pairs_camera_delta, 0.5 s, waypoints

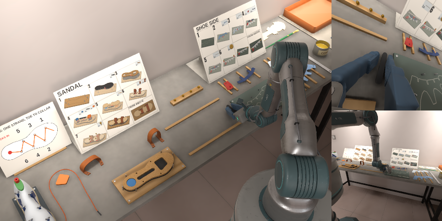R 322 -16 1798, -38 -17 91, 82 -52 24, 20. Base. Camera 1354, 0 -66 -75

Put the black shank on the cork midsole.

position x=+0 y=+1 z=+0 rotation rx=-0.4 ry=+0.4 rz=+0.4 grip=-10 | base forward=+0 left=+1 turn_left=+0.0
